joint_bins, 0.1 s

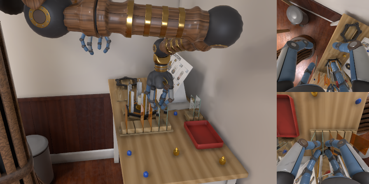R joints 44 90 -114 117 78 -69 -33, 570 -167 141, 0 0 -100, -31 95 0, 29, tips 0 -24 179, 25 0 179, 0 25 179, -24 0 179. L joints 75 82 -88 130 85 -96 -85, 512 345 301, 0 0 -100, 76 65 0, 95, tips 0 58 179, 58 1 178, 0 -57 178, -57 0 179. Torso joints 405. Camera -123 -893 694, 55 71 -44, 80 -60 3

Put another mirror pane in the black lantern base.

128 128 128 127 128 128 128 38 128 128 128 128 128 128 128 128 128 128 128 128 128 128 128 128 128 128 128 124 128 128 128 128 128 128 128 128 128 128 128 128 128
